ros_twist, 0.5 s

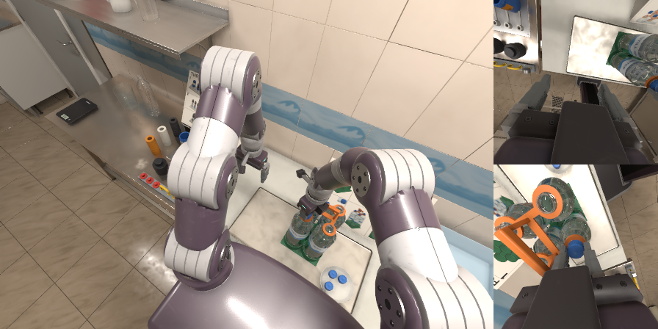R 400 43 312, 0 0 -100, -93 36 0, 31. L 401 279 377, 1 0 -100, -1 -100 0, 94. Base. Camera 5 42 1057, 49 32 -81, 55 -84 0

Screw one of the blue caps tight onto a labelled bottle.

right_twist: {linear: {x: -0.002, y: 0.000, z: 0.000}, angular: {x: 0.01, y: 0.00, z: -0.36}}
right_gripper: {position: 0.046}
left_twist: {linear: {x: 0.000, y: 0.000, z: 0.000}, angular: {x: 0.00, y: 0.00, z: 0.00}}
left_gripper: {position: 0.094}
cmd_vel: {linear: {x: 0.000, y: 0.000}, angular: {z: 0.000}}
